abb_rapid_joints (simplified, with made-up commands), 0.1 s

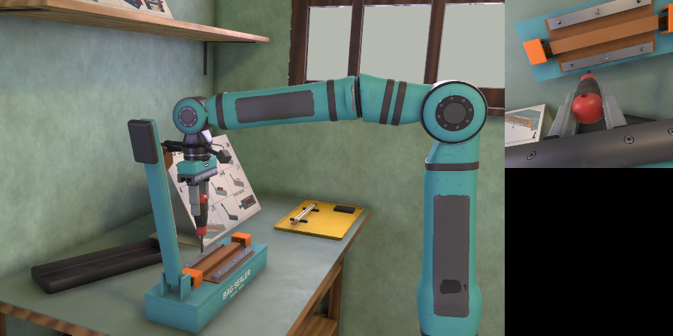R joints -23 -1 100 0 85 8, 587 227 971, -6 -2 -100, -26 96 0, 31. Camera -184 1004 1305, 61 -77 -21, -78 -63 3
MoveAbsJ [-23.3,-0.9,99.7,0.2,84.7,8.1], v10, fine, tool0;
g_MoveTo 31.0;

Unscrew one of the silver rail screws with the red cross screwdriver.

MoveAbsJ [-23.2,-0.6,97.6,0.3,86.6,10.2], v100, fine, tool0;
g_MoveTo 21.5;
